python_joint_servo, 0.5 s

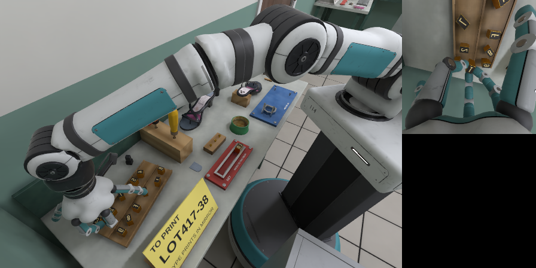R joints -6 69 45 0 66 -91, 786 81 868, 0 0 -100, -12 99 0, 13, tips 0 -14 147, 104 -34 136, 9 12 147, -9 12 146, -105 -34 136. Torso joints 694. Base. Camera 619 338 1379, -19 -68 -71, -97 23 4
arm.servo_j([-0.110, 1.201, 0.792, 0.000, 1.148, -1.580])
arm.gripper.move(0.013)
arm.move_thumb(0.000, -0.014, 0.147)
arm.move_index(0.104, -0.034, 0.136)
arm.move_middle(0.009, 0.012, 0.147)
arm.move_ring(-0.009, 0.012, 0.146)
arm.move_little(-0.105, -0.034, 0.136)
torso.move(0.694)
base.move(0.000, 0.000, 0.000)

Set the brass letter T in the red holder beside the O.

arm.servo_j([-0.090, 0.890, 1.203, -0.004, 1.049, -0.938])
arm.gripper.move(0.000)
arm.move_thumb(0.000, -0.011, 0.145)
arm.move_index(0.105, -0.034, 0.136)
arm.move_middle(0.007, 0.009, 0.145)
arm.move_ring(-0.007, 0.010, 0.145)
arm.move_little(-0.104, -0.034, 0.136)
